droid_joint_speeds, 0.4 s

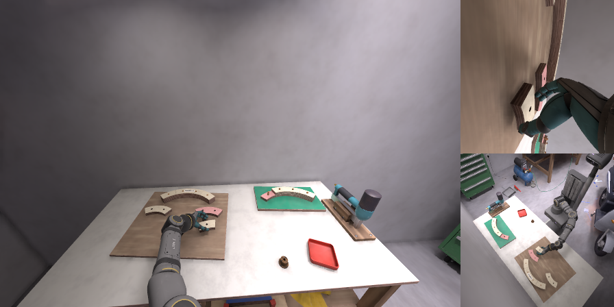R joints 103 -75 111 71 13 45 16, 565 233 37, 12 -70 -70, 98 18 0, 58, tips 12 4 105, 17 74 106, 4 75 105. Torso joints 466. Base. Camera 31 153 670, 90 -6 -44, -7 -100 0

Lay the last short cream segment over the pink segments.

[0.03, -0.02, 0.08, -0.02, -0.08, -0.03, 0.09, 0.41, 0.001, 0.014, 0.000, 0.000, -0.015, 0.000, -0.003, -0.013, 0.000, 0.001, 0.000, 0.000, 0.000]
